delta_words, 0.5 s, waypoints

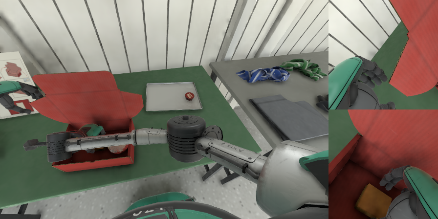R -290 515 244, -1 100 1, -6 -1 100, 64, tips 15 7 124, 24 86 125, 6 86 125, -10 40 65, -21 39 59. L -491 368 324, 6 99 15, -30 16 -94, 41, tips 15 -19 124, 21 -75 125, 4 -75 125, -13 -75 122, -27 -78 109. Base. Head -11 46. Camera 559, 1 77 64, 100 -2 0

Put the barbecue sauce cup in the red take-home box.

R right 73 up 84 near 9 ccw 1 open 1t500500500i500500500m500500500r500500500l500500500 L right 0 open 1t500500500i500500500m500500500r500500500l500500500 B500500500
